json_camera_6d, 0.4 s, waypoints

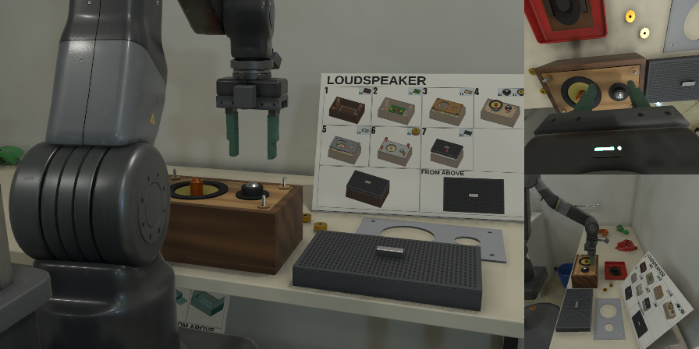R -16 -42 986, 1 97 26, 94 8 -32, 57. Base. Camera 381, -1 -97 -26
{"arm": {"position": [-0.016, -0.042, 0.986], "rotation": [0.331, -0.249, 0.910, 0.944, 0.079, -0.321], "gripper": 0.057}, "base": [0.000, 0.000, 0.000]}

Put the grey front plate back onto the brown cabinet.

{"arm": {"position": [0.101, -0.034, 1.009], "rotation": [0.330, -0.252, 0.910, 0.944, 0.074, -0.322], "gripper": 0.057}, "base": [0.000, 0.000, 0.000]}
